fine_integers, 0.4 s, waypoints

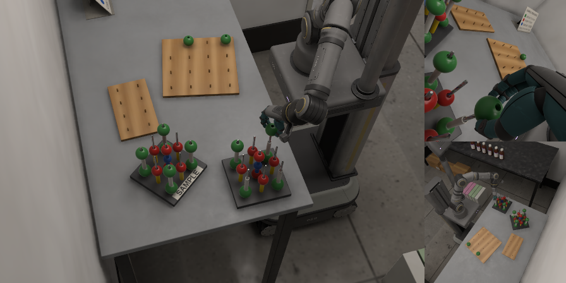R 309 287 187, -1 2 -100, 42 -91 -2, 31, tips 13 18 104, 18 62 105, 3 62 105. Base. Camera 718 1083 1484, -15 -52 -84, -96 27 1
30942,28747,18657,-30498,-6649,76,3139,1260,1781,10428,1793,6174,10496,335,6185,10477,0,0,0

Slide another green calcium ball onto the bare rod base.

30874,28679,14622,-30500,-6649,75,1650,1354,2995,10190,1704,5471,10412,365,5777,10377,0,16,-2
